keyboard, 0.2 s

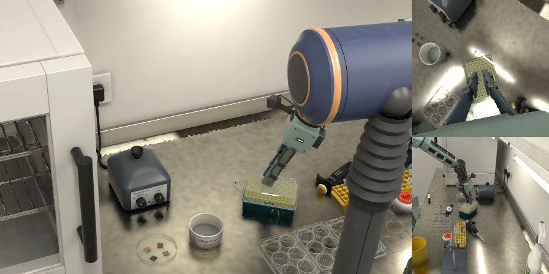R 200 980 1213, -33 94 8, 21 -1 98, 16. Camera 1068, 3 59 81, 100 -5 0

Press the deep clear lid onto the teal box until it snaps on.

> f3
